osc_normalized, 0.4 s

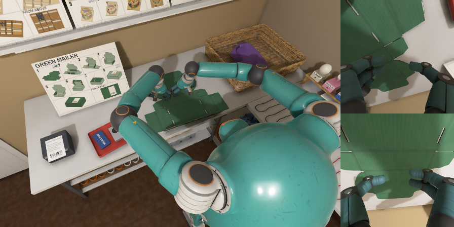R 584 -33 60, 25 5 -97, 1 100 6, 46, tips 0 -32 130, 12 31 130, -12 31 131. L 585 108 82, 16 -9 -98, 60 80 3, 45, tips 0 32 129, 12 -31 131, -12 -31 130. Base. Camera -49 363 936, 50 -26 -83, -44 -90 2

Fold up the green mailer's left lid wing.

[0.003, 0.001, 0.003, 0.000, 0.000, 0.000, 0.27, 0.000, 0.000, 0.000, 0.000, 0.000, 0.000, 0.000, 0.000, 0.000, 0.177, 0.083, -0.015, -0.106, 0.027, 0.417, 0.28, 0.000, 0.000, 0.000, 0.000, 0.000, 0.000, 0.000, 0.000, 0.000, 0.000, 0.000, 0.000]
